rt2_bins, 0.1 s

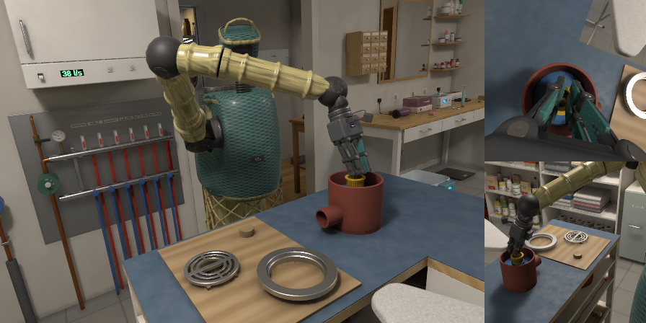R 729 103 172, 39 11 -91, 28 -96 0, 12. Camera 1431 -457 465, -92 29 -28, 32 94 -8

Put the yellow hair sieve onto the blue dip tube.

0 128 128 126 128 128 128 255
